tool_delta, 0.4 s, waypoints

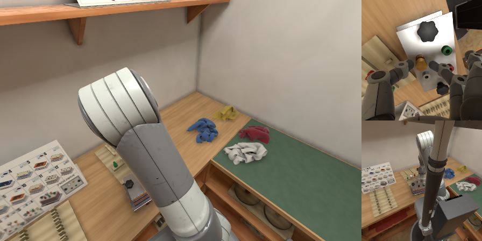R -167 698 452, 3 99 -11, 23 -11 -97, 32, tips 0 -29 176, 30 100 174, 0 26 178, -30 109 170. Base. Head -35 41. Camera 1718, 0 66 75, 100 0 0

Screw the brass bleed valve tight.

R500500499500506449502t500499500i500523484m500501500r500511492 B500500500
